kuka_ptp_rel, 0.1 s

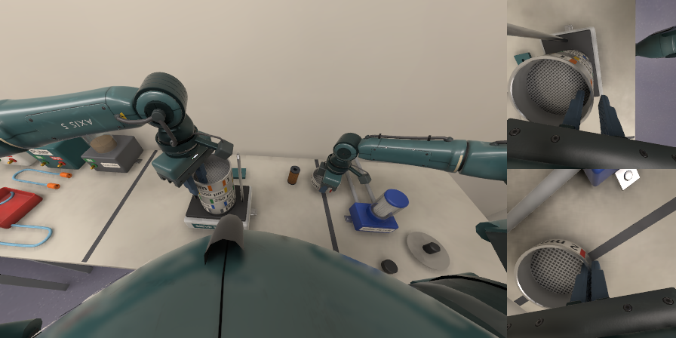R joints 75 61 -102 103 77 -66 -12, 420 -307 27, 1 1 -100, -84 54 0, 3. L joints 89 35 -84 121 -87 95 -37, 351 94 220, -1 1 -100, -83 55 1, 24. Torso joints 428. Base. Head -7 50. Camera 106 -9 552, 64 -8 -77, -12 -99 0

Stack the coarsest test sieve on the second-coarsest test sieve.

R: PTP_REL {A1 0.53, A2 0.30, A3 0.33, A4 0.69, A5 0.27, A6 -0.78, A7 0.19}
R: GRIP(0.0)
L: PTP_REL {A1 0.57, A2 -0.04, A3 0.55, A4 -0.05, A5 0.84, A6 0.50, A7 0.07}
